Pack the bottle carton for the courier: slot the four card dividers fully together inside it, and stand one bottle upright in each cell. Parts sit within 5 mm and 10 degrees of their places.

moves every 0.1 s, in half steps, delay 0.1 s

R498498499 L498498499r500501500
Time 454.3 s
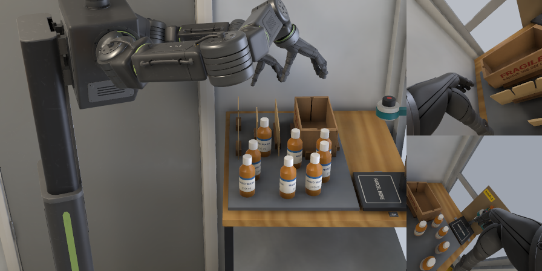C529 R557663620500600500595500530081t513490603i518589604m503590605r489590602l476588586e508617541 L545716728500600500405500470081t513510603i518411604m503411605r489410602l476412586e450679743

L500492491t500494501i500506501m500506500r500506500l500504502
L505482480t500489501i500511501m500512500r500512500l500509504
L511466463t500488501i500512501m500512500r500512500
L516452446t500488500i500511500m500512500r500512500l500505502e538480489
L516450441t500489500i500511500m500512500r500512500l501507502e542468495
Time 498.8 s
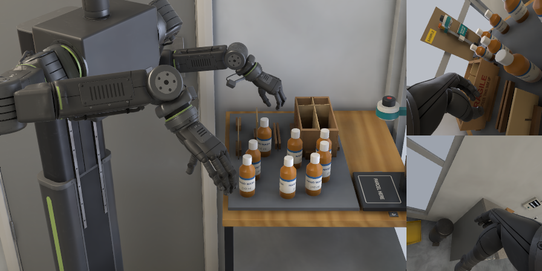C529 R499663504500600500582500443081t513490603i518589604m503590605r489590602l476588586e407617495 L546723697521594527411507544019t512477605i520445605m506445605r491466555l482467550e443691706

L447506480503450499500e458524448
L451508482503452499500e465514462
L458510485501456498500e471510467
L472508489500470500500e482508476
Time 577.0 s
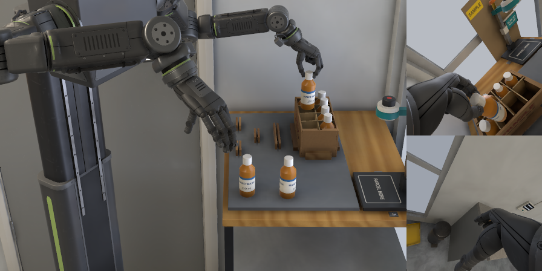C529 R499640504500600500582500443081t513490603i518589604m503590605r489590602l476588586e406594495 L575700704502600499401502515017t513475604i520444605m505446604r492464547l482465543e478662715

L496564498
L496586498
L496598500
L496594500
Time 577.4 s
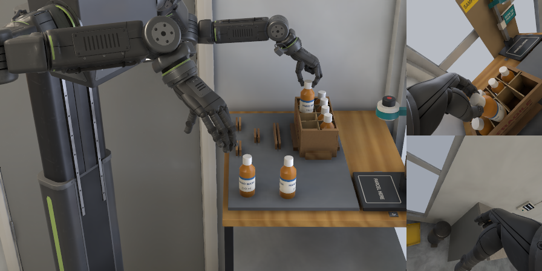C529 R499640504500600500582500443081t513490603i518589604m503590605r489590602l476588586e406594495 L575712703501600498401501515017t513475604i520444605m505446604r492464547l482465543e478666711

L496572500
L498546499t502488496i499508498m500504499
L497524501t500496499i500503500m500501500
L498510499t500501500i500499500m500499500
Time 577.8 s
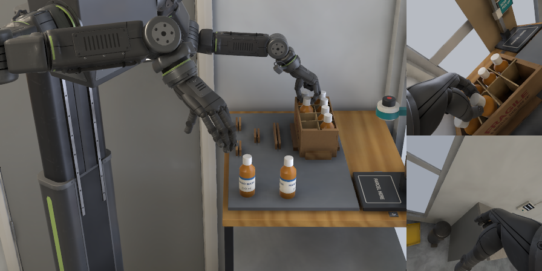C529 R499640504500600500582500443081t513490603i518589604m503590605r489590602l476588586e406594495 L575723704501600498401501515018t513475604i520444605m505446604r492464547l482465543e478669709

L496506500t500501500i500499500m500499500
Lt500501500i500498500m500498500
Lt500502500i500497500m500497500
Lt500506500i500495500m500494500r500501501l500500501
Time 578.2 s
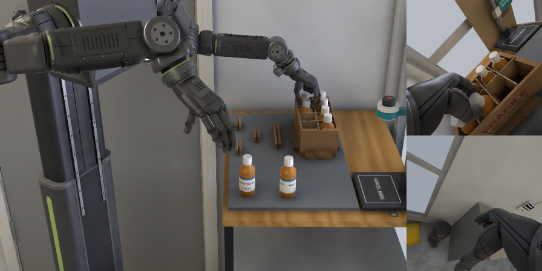C529 R499640504500600500582500443081t513490603i518589604m503590605r489590602l476588586e406594495 L575725703501600499401501515021t512477604i520442606m505444605r492464547l482465543e478669708

Lt500507500
Li500498500m500496501r500500504l500502504
L497492501r500501504l500501503
L498476499r500501506l501501505
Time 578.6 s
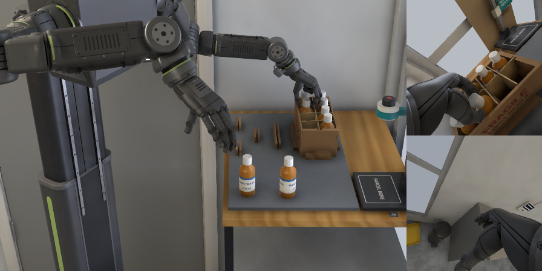C529 R499640504500600500582500443081t513490603i518589604m503590605r489590602l476588586e406594495 L575725704501600498401501515033t512484604i520437606m505438605r492465549l481466545e478669708

L495456496500502500500m500499500l501501503
L484434477500508500500r500501504l501501503
L469424453500514500500r500500502
L451432425500520500500l500500501
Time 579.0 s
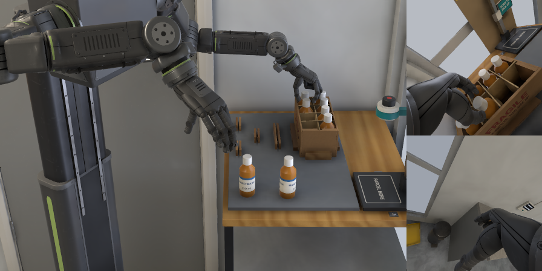C529 R499640504500600500582500443081t513490603i518589604m503590605r489590602l476588586e406594495 L574719703501600499401501516034t512484604i520437606m505437605r492466554l482467549e477668710

L437450403500522500500
L428470389500524500500
L426482384500524500500
L425492381498524499500
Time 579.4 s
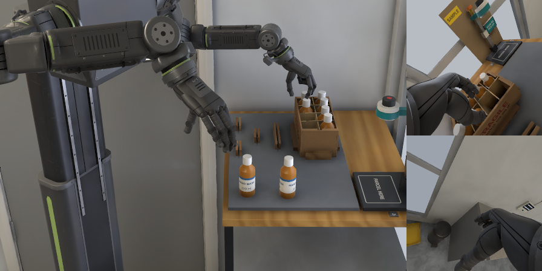C529 R499640504500600500582500443081t513490603i518589604m503590605r489590602l476588586e407594495 L566710689501600499404502527034t512484604i520437606m505437605r492466555l482467550e470667712

L423498381498524499500
L423500381497524501500
L423502381499526502500
L423502381499526502500
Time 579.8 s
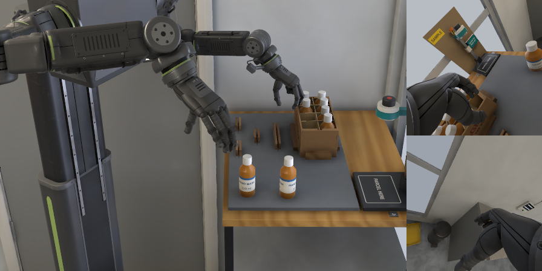C529 R499640504500600500582500443081t513490603i518589604m503590605r489590602l476588586e407594495 L552709667502600499409502541034t512484604i520437606m505437605r492466555l482467550e463670708

L423504381500526500500
L425504381498524499500
L425506381498524499500
L425508381498524499500
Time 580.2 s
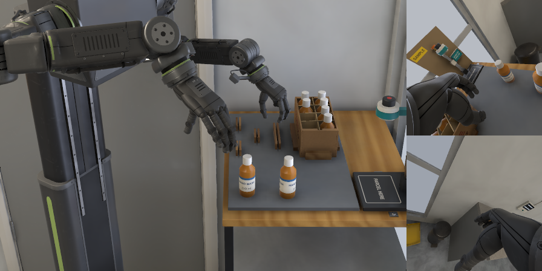C529 R499640504500600500582500443081t513490603i518589604m503590605r489590602l476588586e407594495 L542710651502600499415502552034t512484604i520437606m505437605r492466555l482467550e460673705

L427512382498524499500
L429518388498524499500
L435522397499522502500
L450526422499518502500
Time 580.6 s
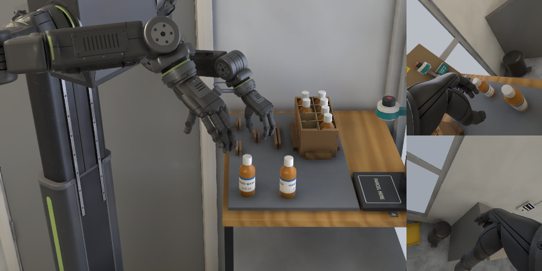C529 R499640504500600500582500443081t513490603i518589604m503590605r489590602l476588586e407594495 L530712631502600499422502563034t512484604i520437606m505437605r492466555l482467550e458678698

L464528448499514502500
L481520474
hold
hold
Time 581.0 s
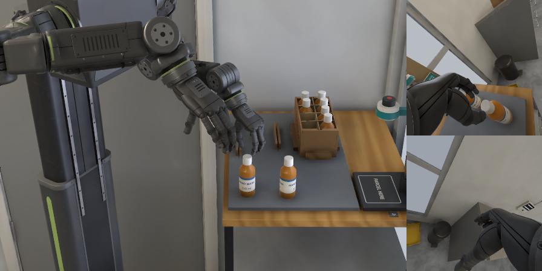C529 R499640504500600500582500443081t513490603i518589604m503590605r489590602l476588586e406594495 L523716620501600499428502569034t512484604i520437606m505437605r492466555l482467550e457681693

hold
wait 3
L500500504
hold
hold
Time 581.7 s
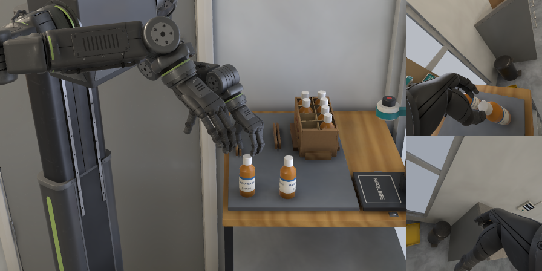C529 R499640504500600500582500443081t513490603i518589604m503590605r489590602l476588586e406594495 L523717620501600499428502570034t512484604i520437606m505437605r492466555l482467550e457681693

hold
L499502502
L498512504
L500526504499498497500
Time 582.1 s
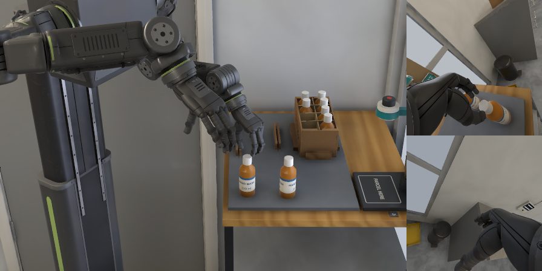C529 R499640504500600500582500443081t513490603i518589604m503590605r489590602l476588586e406594495 L523717620501600499428502570034t512484604i520437606m505437605r492466555l482467550e457681693

L500536504
L498542504t500498500i500504500m500503500
L498534504t500492500i500506500m500508500
L499526502t500489500i500506500m500511500
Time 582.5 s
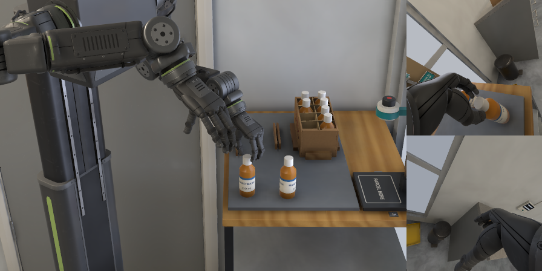C529 R499640504500600500582500443081t513490603i518589604m503590605r489590602l476588586e406594495 L523723621502600498428503569029t512482604i520441606m505440605r492466555l482467550e455681693

Li500506500m500505500
L499506502t500497500i500506500m500504500
Lt501496499i499504499m500502499
Lt502489497i499506498m500506498r500500498l500500498
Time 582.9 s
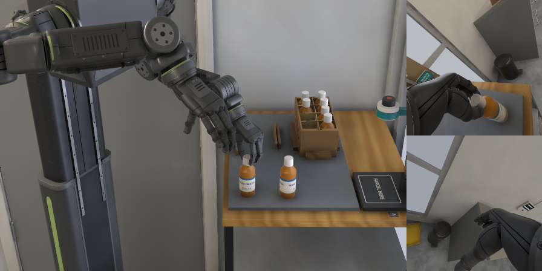C529 R499640504500600500582500443081t513490603i518589604m503590605r489590602l476588586e407594495 L523725621502600498428503569019t512478605i520445606m505446606r492466555l482467550e455681693

Lt503482494i498508497m500507496
Lr500500497l501500498
L499490502t503482494i498510497m499508497l501499498
L499472502t502483495i499511497r500500498
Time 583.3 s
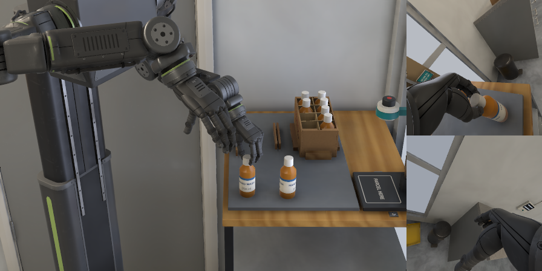C529 R499640504500600500582500443081t513490603i518589604m503590605r489590602l476588586e407594495 L523725621502600498428503569017t512475604i520444606m505447605r492466552l483467547e455681693

L503442508500496500500r500500498l500500498
L509412518500490500500
L524394538500484500500r499500498l500500498e516500508
L542394561500480500500
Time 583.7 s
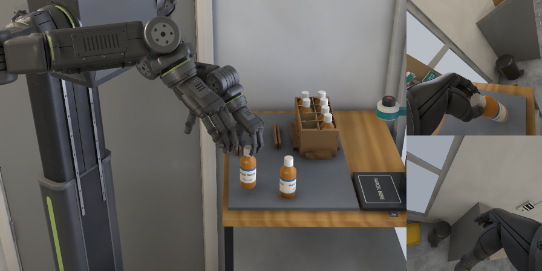C529 R499640504500600500582500443081t513490603i518589604m503590605r489590602l476588586e407594495 L524716622502600498426503567016t512476604i521445606m504448605r492466551l482467546e456680694

L559408582500480500500r500500498l500499498e545478545
L571426599500478500500e558458571
L578444609500478500500e563436588
L582460613500478500500r500499499l500499499e549436580
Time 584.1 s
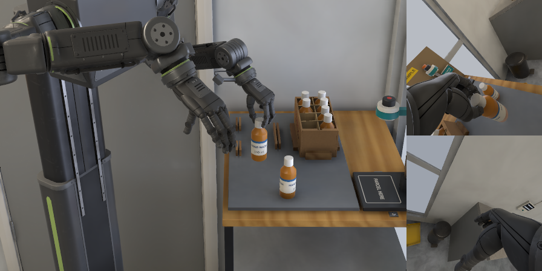C529 R499640504500600500582500443081t513490603i518589604m503590605r489590602l476588586e406594495 L536700637502600498417503556016t512476604i521445606m504448605r492466549l482466543e464675703

L583472616500478500500
L585482616501478498500
L585488616501478498500
L585492616501478498500r499499499
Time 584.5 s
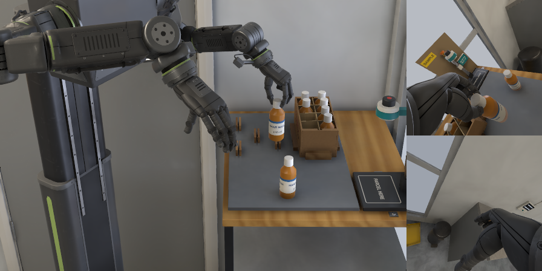C529 R499640504500600500582500443081t513490603i518589604m503590605r489590602l476588586e406594495 L548697654502600498412503547016t512476604i521445606m504448605r492465548l482465543e468668711

L584496618501478498500
L584500618501478498500
L584502618503478499500
L581504615503478499500
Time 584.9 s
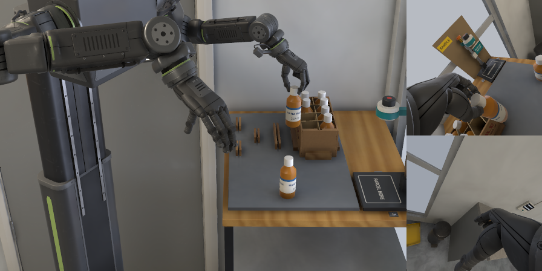C529 R499640504500600500582500443081t513490603i518589604m503590605r489590602l476588586e406594495 L562697673502600498407503536016t512476604i521445606m504448605r491464547l482465543e472665714

L570508601503482499500
L554512578501486498500
L534512551501490498500t502483494i497512496m501506498
hold
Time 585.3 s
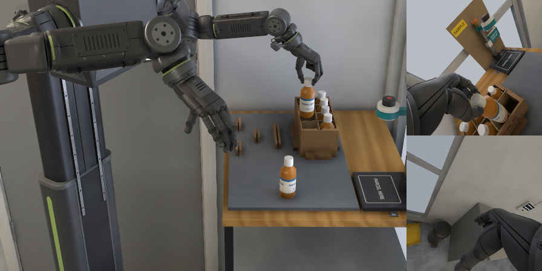C529 R499640504500600500582500443081t513490603i518589604m503590605r489590602l476588586e406594495 L574698688502600499404503527016t512476604i521445606m504448605r491464547l482465543e478662715

L504502511
hold
hold
hold
hold
